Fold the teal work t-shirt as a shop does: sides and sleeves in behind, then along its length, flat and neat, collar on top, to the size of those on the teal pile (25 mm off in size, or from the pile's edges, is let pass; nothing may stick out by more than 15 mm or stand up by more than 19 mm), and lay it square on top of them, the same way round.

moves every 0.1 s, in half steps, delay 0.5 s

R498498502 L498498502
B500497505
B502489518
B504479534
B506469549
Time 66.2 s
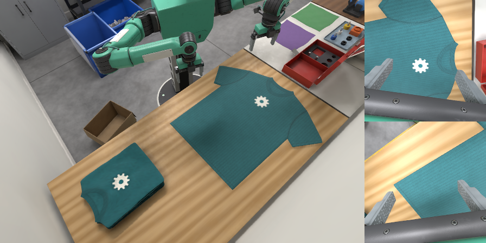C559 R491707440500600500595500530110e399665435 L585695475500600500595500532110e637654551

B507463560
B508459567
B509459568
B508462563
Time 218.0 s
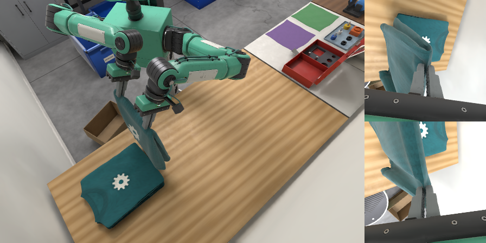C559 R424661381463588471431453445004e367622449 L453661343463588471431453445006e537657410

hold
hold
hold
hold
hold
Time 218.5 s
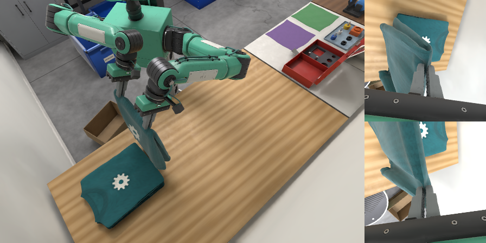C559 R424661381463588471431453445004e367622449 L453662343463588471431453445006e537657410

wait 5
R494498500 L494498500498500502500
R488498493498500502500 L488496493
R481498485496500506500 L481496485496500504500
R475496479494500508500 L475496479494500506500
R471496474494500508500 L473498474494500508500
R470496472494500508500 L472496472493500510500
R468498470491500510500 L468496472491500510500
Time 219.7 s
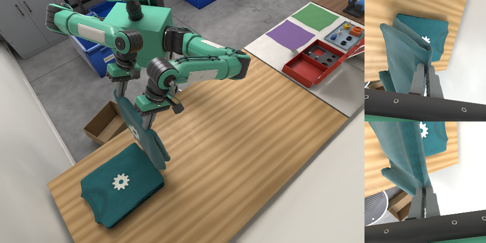C559 R423661381463588471431453445004e367622449 L453662343463588470431452445005e537657410

R466496470491500510500 L468496472491500510500
R466496472491500510500 L468496472491500510500
R468496472491498510500 L468496470491500510500e479502487
R468498472491498510500 L468498470491498510500e481502489
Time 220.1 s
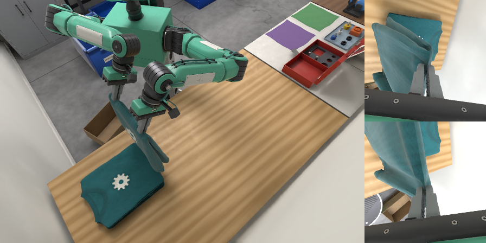C559 R419661376459585468433448447004e366623449 L449661338460585467433448447005e534658408

R468498470492500508500 L468496472491498510500
R468498470493500510500 L466498472493500510500
R468496472493500510500 L468496472493500510500
R466496472491500510500 L468498472491500510500
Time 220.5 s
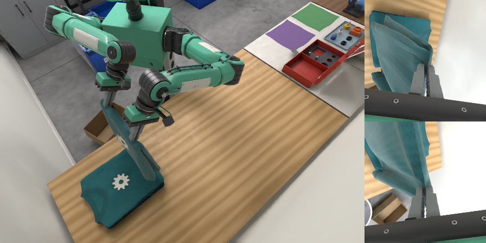C559 R412661368454581463437441450004e365623448 L442661331454581463437441450005e530659405

R466498472492500508500 L468496472491500510500
R466498472492500508500 L466496472491500510500
R466498472491500510500 L466498472491500510500
R467498474493498510500 L468498472491500510500e473502486
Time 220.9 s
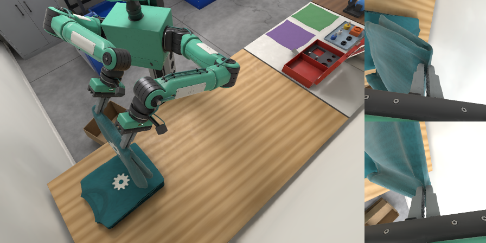C559 R405661361449575459441434453004e364625447 L435661324449575459441434453005e526660403

R467496474493498510500 L467496474491500510500e475504489
R465496474491500510500 L465496474491498510500
R465498474491500510500 L465498474493498510500
R466498472491500510500 L465498474491500510500
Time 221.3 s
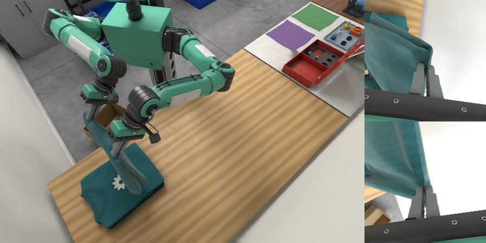C559 R398661354444570455445428457004e363626446 L428661317444569455446428456005e521662400

R466498472491500510500 L467496474491500510500
R467498474491500510500 L465498474491500510500
R465496474491500510500 L466496472491500510500
R465498474491500510500 L465498474491500512500
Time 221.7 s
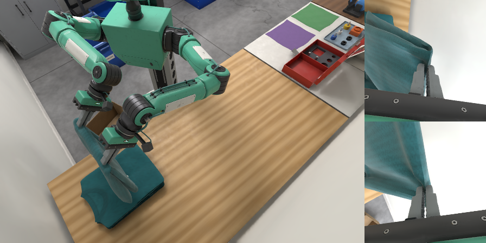C559 R391661348440563451451423460004e362627445 L422661310440563451451422460005e516663397

R465498474491500512500 L467498474491500512500
R467500474491500512500 L467498474491500510500
R467498474491500510500 L465498474491500510500e462510492
R465498474491498510500 L463500476489500511500
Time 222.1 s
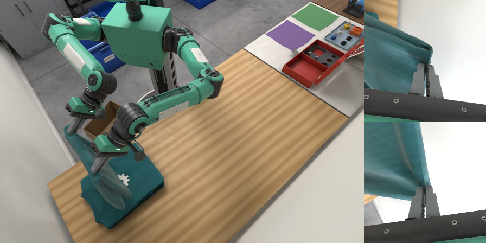C559 R384661341436556448457417465004e362629443 L414662304436556448457417465005e510665395

R465500476491498510500 L465498476489498511500
R467500476491500510500e491532479 L467498474491498510500
R467500474489500509500 L467500474491500510500
R465500474489500511500 L465500474491500510500
